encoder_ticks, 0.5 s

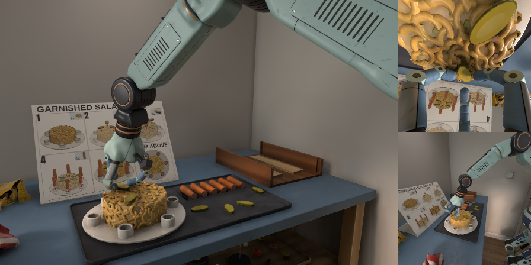R joints -22 41 81 -10 31 -47, 604 244 80, 32 9 -94, 22 96 16, 34, tips 0 -26 132, 22 13 132, -21 12 132. Torso joints 270. Base. Camera -111 423 352, 85 -49 -19, -50 -87 1
1795,2518,2975,1933,2400,1518,34,0,-26,132,22,13,132,-21,12,132,270,0,0,2048

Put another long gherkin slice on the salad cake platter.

1831,2460,3019,2011,2436,1343,35,0,-26,132,21,13,132,-21,12,132,270,0,0,2048
